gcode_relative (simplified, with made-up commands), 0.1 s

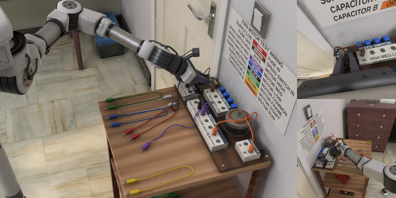R 876 -139 881, 75 -24 -61, -30 -95 0, 17. Base. Camera 80 -944 1802, 41 61 -68, 83 -56 -1

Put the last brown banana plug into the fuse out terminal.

G91 G1 X-13.3 Y3.3 Z15.0 A0.3 B0.4 C0.5 S17.4
